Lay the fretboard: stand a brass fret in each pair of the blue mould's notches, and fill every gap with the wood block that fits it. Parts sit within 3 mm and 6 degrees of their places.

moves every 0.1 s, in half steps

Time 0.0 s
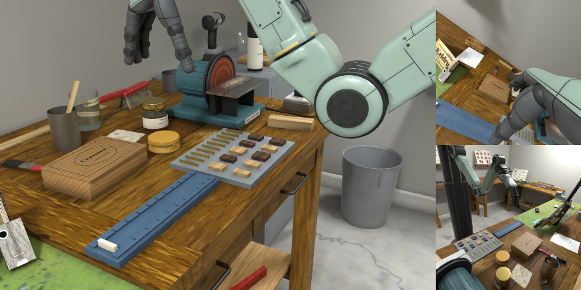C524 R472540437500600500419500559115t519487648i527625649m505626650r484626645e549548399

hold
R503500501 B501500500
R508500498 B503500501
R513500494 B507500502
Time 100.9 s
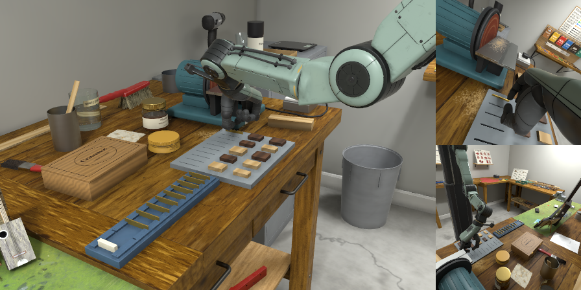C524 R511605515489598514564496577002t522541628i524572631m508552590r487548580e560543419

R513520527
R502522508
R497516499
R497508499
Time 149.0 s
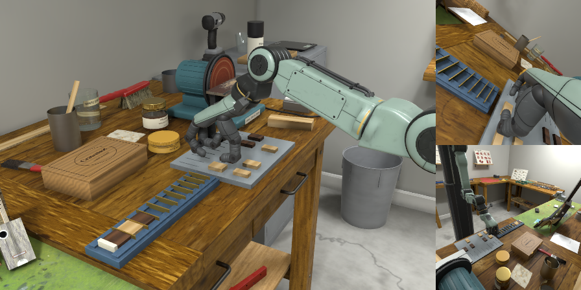C524 R496605465500600499415500553024t522526628i522586630m508552590r487548579e585562393

R510518513
R503514501
R499508498
hold
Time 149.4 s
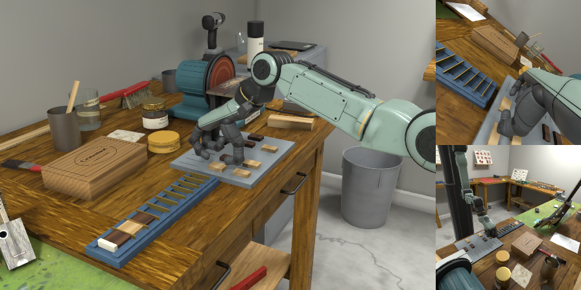C524 R498607466500600500415500553024t522526628i522586630m508552590r487548579e585562393

R500502500
hold
hold
hold
R500508500500498500500
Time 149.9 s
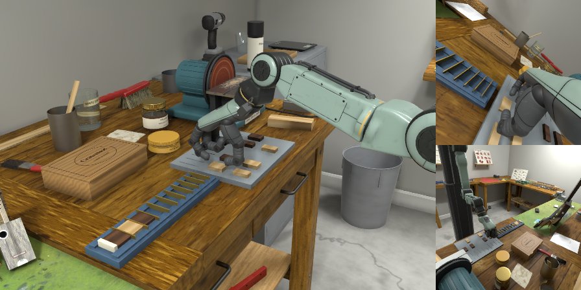C524 R497608466500600500415500553024t522526628i522586630m508552590r487548579e585562393

R501514502500496500500
R501514502
R500510500
hold
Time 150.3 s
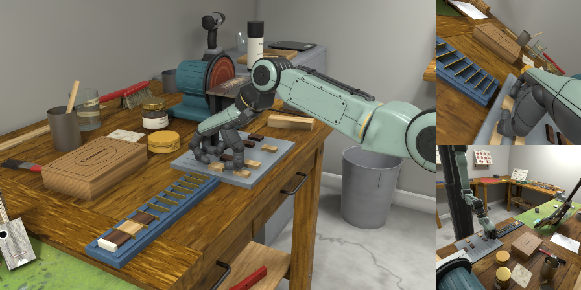C524 R498611466500600500414500552024t522526628i522586630m508552590r487548579e585562394

hold
Rt500502500i500499500
Rt500505500i501495500
Rt500508500i501492500
Ri500496500
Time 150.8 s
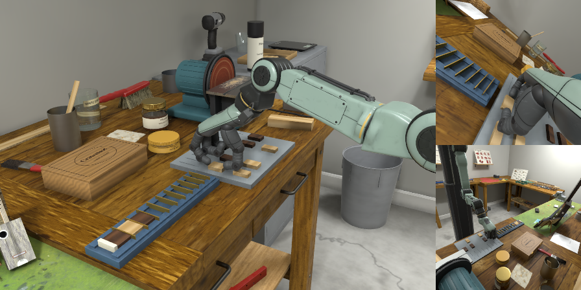C524 R498611466500600500414500552018t522530629i523582630m508552590r487548579e585562393

Rt500501499i500499499m500500499r500500499
Rt501504498i501496498m500500496r500500497
Rt501506497i502493497r500500496
Rm500500496
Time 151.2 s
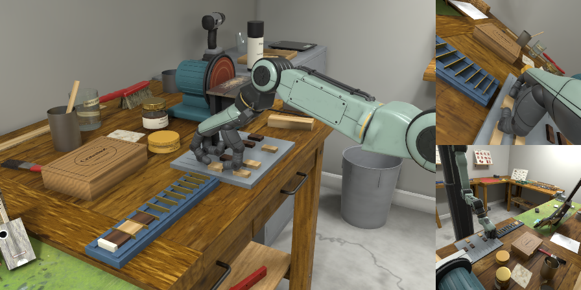C524 R498611466500600500414500552018t523531628i523582630m508552586r487549577e585562393

Rt500509497i501491497m500500496r500500497
Rm500500496r500500497
R500498500m500500496r500500497
R500490500m500500496r500501497
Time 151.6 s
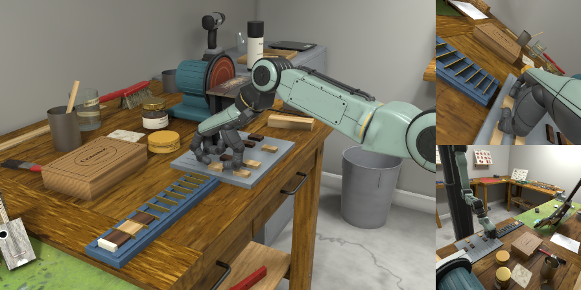C524 R498610466500600500414500552018t522531629i523582630m508553581r487549573e585562393

R500480500
R497468495t501509497m500500497r500501497
R489462485
R472472459497500502500m500501498r500501497
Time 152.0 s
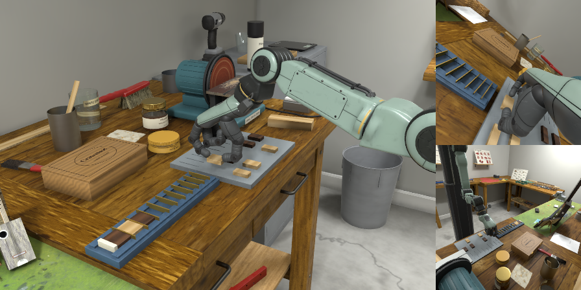C524 R497604465500600500414500552018t522531629i523582630m508553577r487550569e585562393

R455486429495500503500
R446496413495500503500
R442500411495500503500
R441500409493500504500
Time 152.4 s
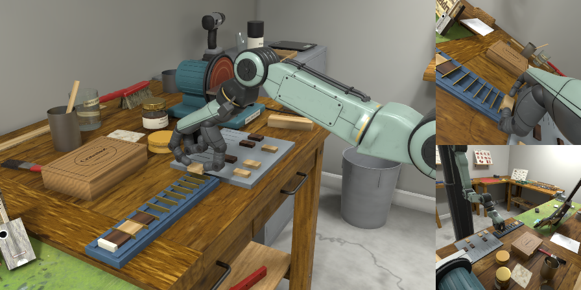C524 R485602447498600496415500552018t523531629i523582630m508554576r487551567e583562388

R441500409493500504500
R441500409493500504500
R445500412493500504500
R453500426
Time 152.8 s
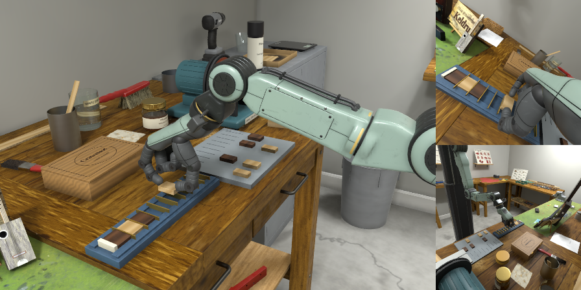C524 R472603427495600492415500552018t523531629i523582630m508554576r487551567e580562384

R463502443
R478510466
R491514484
R497512495
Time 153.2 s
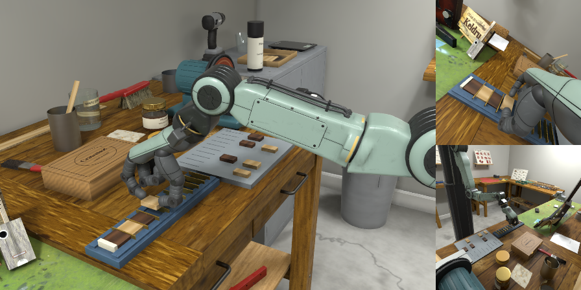C524 R467604418495600491415500552018t523531629i523582630m508554576r487551567e578561383

R499508498
R500504500499500503500
hold
hold
